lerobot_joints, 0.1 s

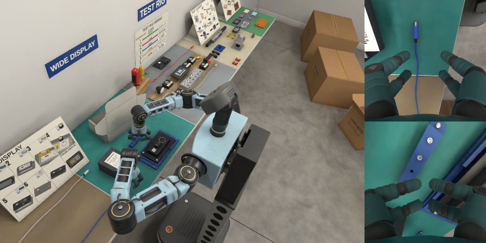R joints 66 15 -75 84 -114 95 32, 475 -15 52, 0 0 -100, -84 -55 0, 9, tips 19 -12 109, 19 13 109, -19 12 109, -19 -12 109. L joints 99 72 -112 134 -98 78 -116, 345 240 82, 0 0 -100, -100 -2 0, 47, tips 19 32 131, 19 -32 131, -19 -32 131, -19 32 131. Torso joints 674. Base. Camera -96 766 1299, 26 -62 -74, -86 -49 11
{"right_j1.pos": 65.8, "right_j2.pos": 14.8, "right_j3.pos": -75.1, "right_j4.pos": 83.8, "right_j5.pos": -114.1, "right_j6.pos": 95.2, "right_j7.pos": 31.7, "right_grip.pos": 8, "right_thumb_x.pos": 18.6, "right_thumb_y.pos": -12.5, "right_thumb_z.pos": 109.5, "right_index_x.pos": 18.6, "right_index_y.pos": 12.7, "right_index_z.pos": 109.4, "right_middle_x.pos": -18.6, "right_middle_y.pos": 12.4, "right_middle_z.pos": 108.8, "right_ring_x.pos": -18.6, "right_ring_y.pos": -12.0, "right_ring_z.pos": 108.6, "left_j1.pos": 98.5, "left_j2.pos": 72.4, "left_j3.pos": -111.8, "left_j4.pos": 134.5, "left_j5.pos": -98.1, "left_j6.pos": 78.5, "left_j7.pos": -116.4, "left_grip.pos": 42, "left_thumb_x.pos": 19.0, "left_thumb_y.pos": 31.8, "left_thumb_z.pos": 130.9, "left_index_x.pos": 18.6, "left_index_y.pos": -31.6, "left_index_z.pos": 130.9, "left_middle_x.pos": -18.6, "left_middle_y.pos": -32.5, "left_middle_z.pos": 130.9, "left_ring_x.pos": -18.6, "left_ring_y.pos": 32.1, "left_ring_z.pos": 130.9, "t1.pos": 674.5, "forward.pos": 0.0, "left.pos": 0.0, "turn_left.pos": 0.0}

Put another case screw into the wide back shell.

{"right_j1.pos": 66.2, "right_j2.pos": 16.5, "right_j3.pos": -76.8, "right_j4.pos": 80.7, "right_j5.pos": -113.9, "right_j6.pos": 92.2, "right_j7.pos": 16.9, "right_grip.pos": 8, "right_thumb_x.pos": 18.6, "right_thumb_y.pos": -12.4, "right_thumb_z.pos": 109.5, "right_index_x.pos": 18.6, "right_index_y.pos": 13.0, "right_index_z.pos": 109.5, "right_middle_x.pos": -18.6, "right_middle_y.pos": 12.6, "right_middle_z.pos": 108.9, "right_ring_x.pos": -18.6, "right_ring_y.pos": -12.2, "right_ring_z.pos": 108.8, "left_j1.pos": 98.5, "left_j2.pos": 72.5, "left_j3.pos": -111.8, "left_j4.pos": 134.5, "left_j5.pos": -98.1, "left_j6.pos": 78.5, "left_j7.pos": -116.5, "left_grip.pos": 42, "left_thumb_x.pos": 19.0, "left_thumb_y.pos": 32.3, "left_thumb_z.pos": 130.7, "left_index_x.pos": 18.6, "left_index_y.pos": -31.1, "left_index_z.pos": 130.5, "left_middle_x.pos": -18.6, "left_middle_y.pos": -32.8, "left_middle_z.pos": 130.8, "left_ring_x.pos": -18.6, "left_ring_y.pos": 32.5, "left_ring_z.pos": 130.9, "t1.pos": 674.5, "forward.pos": 0.0, "left.pos": 0.0, "turn_left.pos": 0.0}
